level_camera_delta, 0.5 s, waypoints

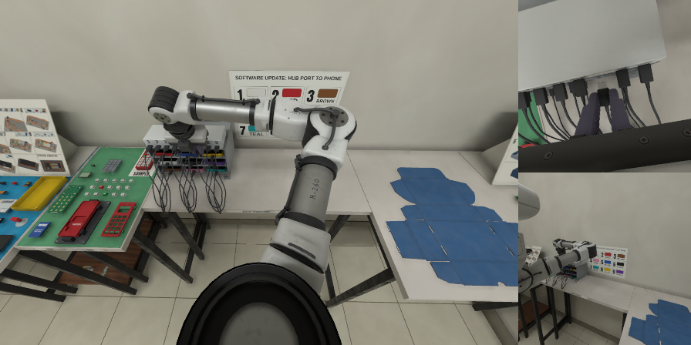R -210 435 482, 1 94 35, 100 0 -2, 15. Base. Head 0 49. Camera 610, 0 75 66, 100 0 0

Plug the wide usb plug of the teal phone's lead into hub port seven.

R500502504500500500485 E499500
